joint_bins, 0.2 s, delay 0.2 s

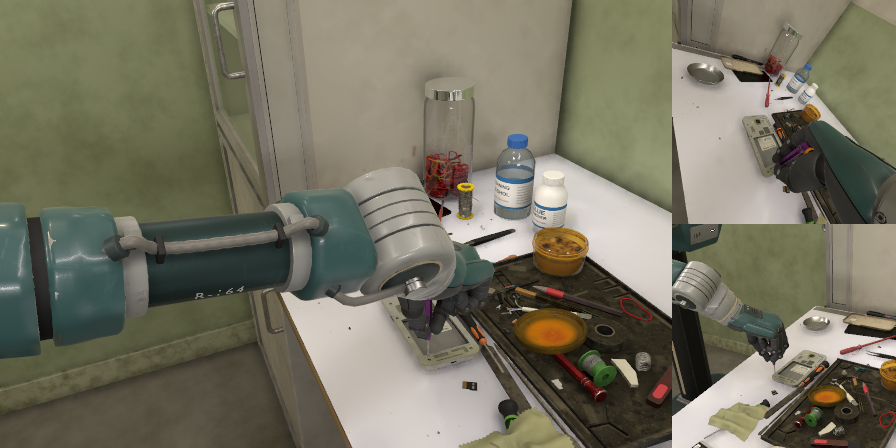R joints 88 66 -100 75 125 -45 -44, 612 -344 64, 3 13 -99, 79 60 10, 0, tips 16 40 124, 25 54 127, 6 51 124, -10 41 63, -21 39 57. Torso joints 587. Camera 398 -757 447, 26 83 -49, 94 -33 -8

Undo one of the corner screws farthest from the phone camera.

143 131 109 147 68 142 216 0 128 128 128 128 128 128 128 128 128 128 128 128 128 128 128 128
